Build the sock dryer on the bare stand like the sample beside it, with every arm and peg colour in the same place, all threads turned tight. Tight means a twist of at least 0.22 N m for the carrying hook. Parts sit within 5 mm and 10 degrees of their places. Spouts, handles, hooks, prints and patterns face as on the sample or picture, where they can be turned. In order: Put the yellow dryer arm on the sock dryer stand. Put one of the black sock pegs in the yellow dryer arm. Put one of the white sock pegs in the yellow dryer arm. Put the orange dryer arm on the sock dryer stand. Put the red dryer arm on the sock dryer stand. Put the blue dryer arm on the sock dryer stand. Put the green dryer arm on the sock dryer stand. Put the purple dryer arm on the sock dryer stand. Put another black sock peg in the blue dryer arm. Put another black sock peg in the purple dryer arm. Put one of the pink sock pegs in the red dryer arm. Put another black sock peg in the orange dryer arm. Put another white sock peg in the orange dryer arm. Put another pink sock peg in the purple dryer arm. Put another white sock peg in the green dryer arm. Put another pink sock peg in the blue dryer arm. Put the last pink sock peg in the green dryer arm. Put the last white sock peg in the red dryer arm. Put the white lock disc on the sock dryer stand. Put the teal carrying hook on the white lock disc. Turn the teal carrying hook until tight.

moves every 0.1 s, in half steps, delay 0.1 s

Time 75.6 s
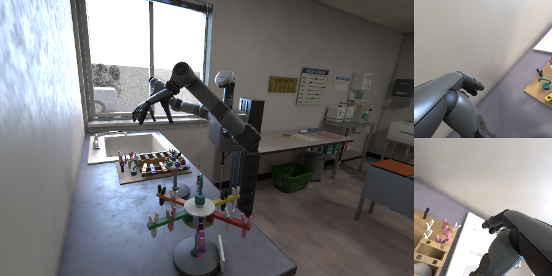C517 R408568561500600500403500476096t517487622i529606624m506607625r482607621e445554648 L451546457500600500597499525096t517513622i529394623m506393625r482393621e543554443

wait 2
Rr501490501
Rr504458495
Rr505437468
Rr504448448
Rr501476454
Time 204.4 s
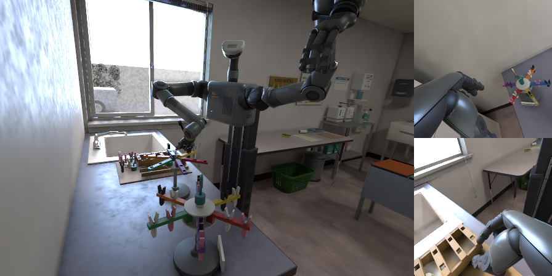C517 R465607545433571521550522584010t517527624i525565625m506544574r487540566e432522561 L571490388500600500573499569096t517513622i529394623m506393625r482393621e612503463

R503540514497470504500
R502534508499480503500
R502520504
hold
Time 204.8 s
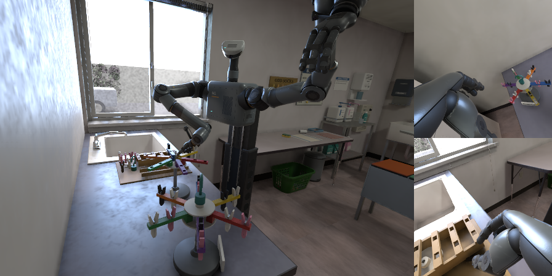C517 R466616548428570503528524593011t517527624i525565625m506544575r487540566e435527557 L571490388500600500573499569096t517513622i529394623m506393625r482393621e612503463

hold
hold
R499508498
R499518498
R499526498
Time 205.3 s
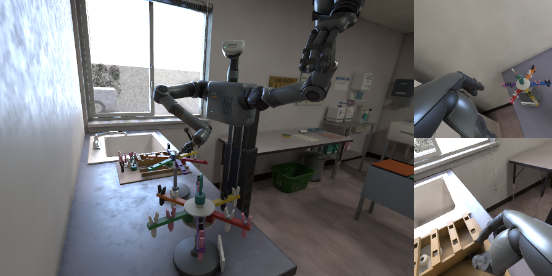C517 R466617548428570503527524593011t517527624i525565625m506544575r487540566e435528556 L571490388500600500573499569096t517513622i529394623m506393625r482393621e612503463

R500530500
R500530500
R500528500
R500522500
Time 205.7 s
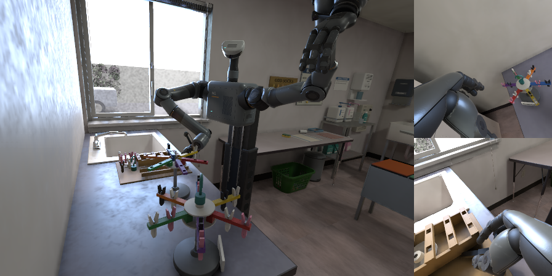C517 R466624548428570503527524593011t517527624i525565625m506544575r487540566e437532555 L571490388500600501573499569096t517513622i529394623m506393625r482393621e612503463

R501516502
R500510500
hold
hold
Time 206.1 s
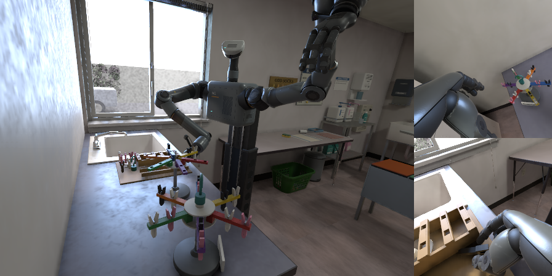C517 R466627548428570503527524593011t517527624i525565625m506544575r487540566e438535555 L571490388500600500573499569096t517513622i529394623m506393625r482393621e612503463

hold
Rt500506500i500495500
hold
Rt500506500i500494500
Rt500505500i500494500
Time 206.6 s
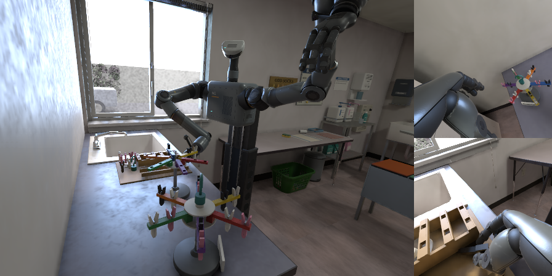C517 R466627548428570503527524593004t517532624i525561625m506544575r487540566e438535555 L571490388500600500573499569096t517513622i529394623m506393625r482393621e612503463

Rt500505500i500494500
Rt500505500i500494500
Rt500504498i499495498
Rt501510496i499490495m500500497r500500498
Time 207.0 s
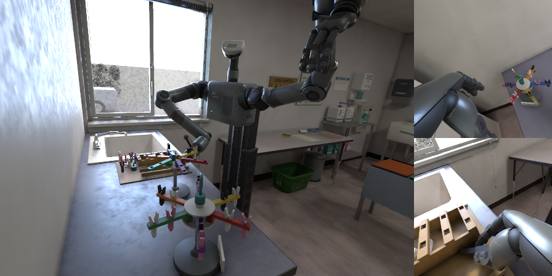C517 R466627548428570503527524593000t517535624i524557626m506544575r487540566e438535555 L571490388500600500573499569096t517513622i529394623m506393625r482393621e612503463

R498500501t502515494i499485493r500500497
Rt503516494i499485493m500500497
Rm500500497r500500497
Rm500500497r500500497
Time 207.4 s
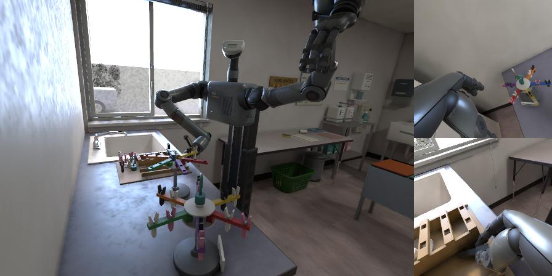C517 R466627548428570503527524593000t515537623i524555625m506544572r487540564e438534555 L571490388500600500573499569096t517513622i529394623m506393625r482393621e612503463

Rt505514496m500500497
Rm500500497r500500497
hold
R500486500m500500497r500501497
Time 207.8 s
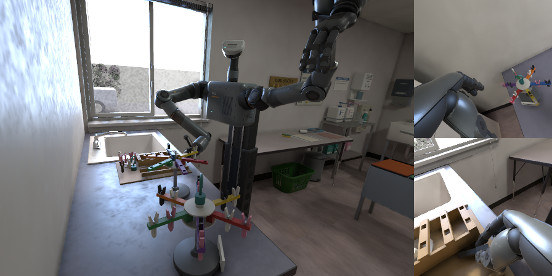C517 R466627548428570503527524593000t515536623i524555625m506544568r487540560e438534555 L571490388500600500573499569096t517513622i529394623m506393625r482393621e612503463

R500460500
R500436500497502499500t505515495m500500497r500501498
R499418498492508497500
R499412489486516494500
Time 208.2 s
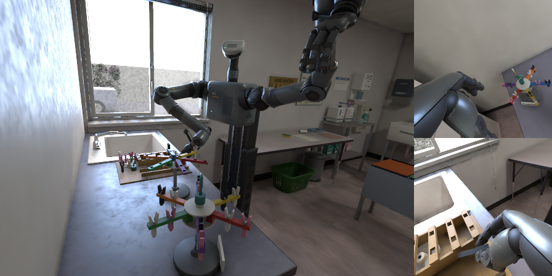C517 R466617548429570502528525593000t515536623i524555625m506544565r487541557e435529557 L571490388500600501573499569096t517513622i529394623m506393625r482393621e612503463

R500418473481522489500m500501499r500501499
R503430453478524487500
R506442436478524487500
R507454427478526484500e497472511
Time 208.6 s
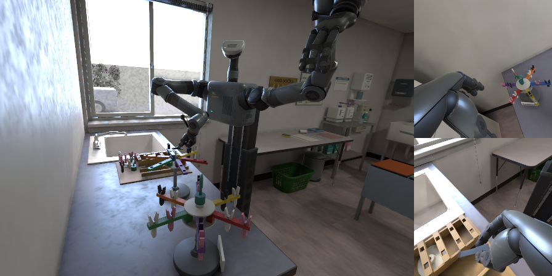C517 R467600540436577502545536582000t515536623i524555625m506545564r486542556e430517565 L571490388500600500573499569096t517513622i529394623m506393625r482393621e612503463

R507460422477526482500
R506460420477524482500
R506460423479524481500
R506460423478524480500
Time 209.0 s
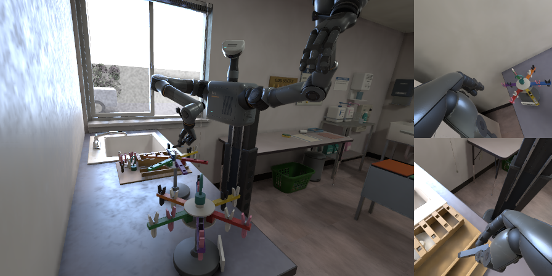C517 R469591522447585500565541564000t515536623i524555625m506545563r486542556e429512567 L571490388500600501573499569096t517513622i529394623m506393625r482393621e612503463

R506462423478522480500
R506460423480522479500
R507460422481520476500
R507462422480520474500e504498494
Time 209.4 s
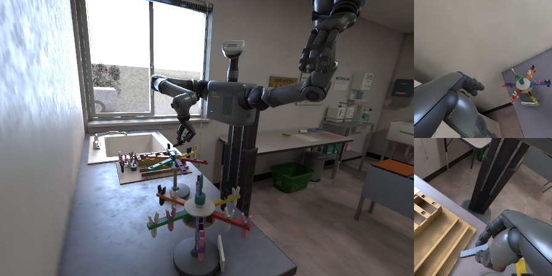C517 R471583505461592495581537545000t515536623i524555625m506545563r486542556e429512567 L571490388500600500573499569096t517513622i529394623m506393625r482393621e612503463

R507462425480520474500e504500494
R505460426480518474500t506515495r500501500
R505462426480518474500
R506462423481518472500
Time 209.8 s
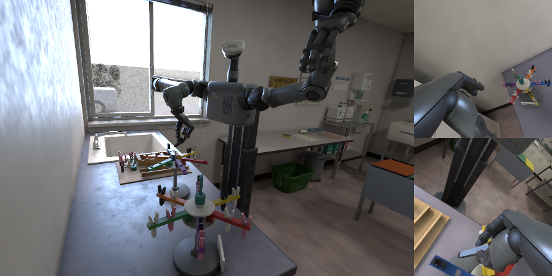C517 R473574488478596485593525528000t516536623i524555625m506545563r486543556e430513565 L571490388500600500573499569096t517513622i529394623m506393625r482393621e612503463

R506462423481516472500
R507464425481514472500
R507462425483514471500e513516478
R506464423482512469500e516516474
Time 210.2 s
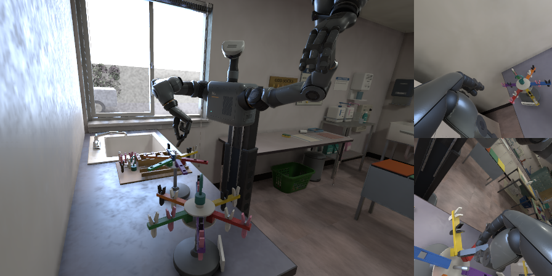C517 R475566470497596474599507514000t516536623i524556625m506545563r486543556e432517561 L571490388500600500573499569096t517513622i529394623m506393625r482393621e612503463

R506468423482512469500
R507486425482512469500
R504510428483510471500
R503532445485508471500
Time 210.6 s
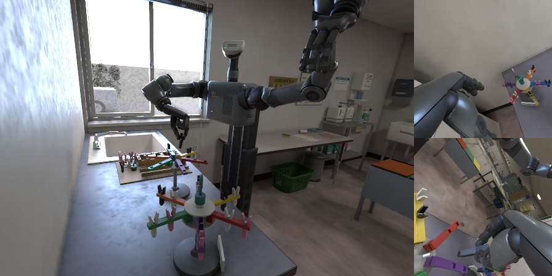C517 R477561453516591461599485505000t516536623i524555625m506545563r486543556e436522554 L571490388500600500573499569096t517513622i529394623m506393625r482393621e612503463

R501546466487506475500
R499552485488504481500
R500546496491502487500e505538506
R500532500494502492500e501522506
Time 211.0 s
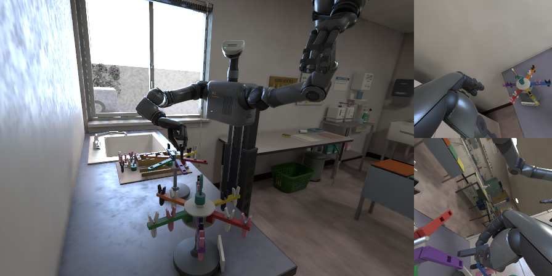C517 R477571446529583453595468504000t516536623i524555625m506545563r486543556e441534551 L571490388500600501573499569096t517513622i529394623m506393625r482393621e612503463

R501514502
hold
R501500502500500500500
hold
